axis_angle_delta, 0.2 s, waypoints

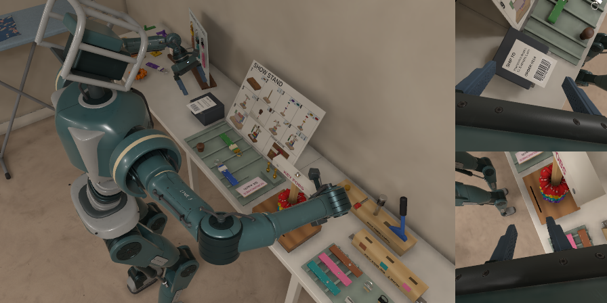R 361 -478 1032, 5 50 -86, 98 -20 -5, 49. L 503 307 943, 13 -49 -86, -97 -25 0, 110. Base. Camera -156 -864 1932, 40 56 -72, 81 -58 -1

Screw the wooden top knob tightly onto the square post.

right position: -3.7 -1.2 -2.8; rotation: 0.10 0.88 -0.46 0.6
left position: 0.0 0.1 0.1
base: 0.0 0.0 0.0
